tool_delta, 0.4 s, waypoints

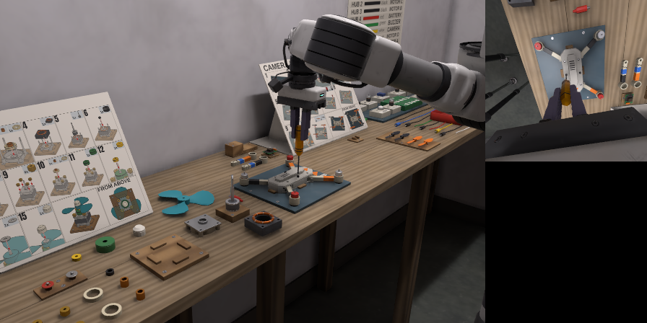R 140 355 1102, 0 100 -1, -76 0 65, 17. Base. Camera 504, 0 36 93, 100 0 0

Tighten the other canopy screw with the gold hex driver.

R500500510500500521491 B500500500
